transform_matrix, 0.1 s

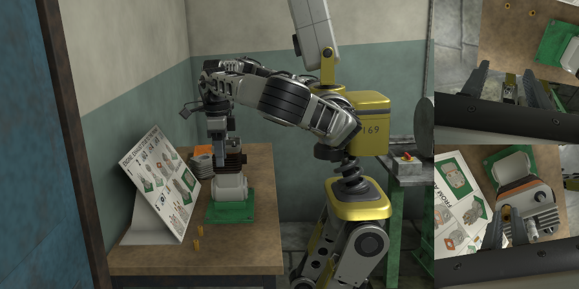R 386 -76 264, 0 0 -100, -99 16 0, 13. L 350 211 269, 0 0 -100, -1 -100 0, 52. Base. Camera 234 1195 616, 12 -95 -30, -99 -10 -8
right matrix: -0.161 -0.987 0.002 0.386 -0.987 0.161 -0.002 -0.076 0.002 -0.002 -1.000 0.264; gripper: 0.013
left matrix: 1.000 -0.008 0.000 0.350 -0.008 -1.000 0.000 0.211 0.000 0.000 -1.000 0.269; gripper: 0.052
base: 0.000 0.000 0.000

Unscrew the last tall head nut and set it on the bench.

right matrix: 0.313 -0.950 0.003 0.386 -0.950 -0.313 -0.001 -0.076 0.002 -0.002 -1.000 0.264; gripper: 0.006
left matrix: 1.000 -0.007 -0.006 0.335 -0.007 -1.000 0.001 0.208 -0.006 -0.001 -1.000 0.303
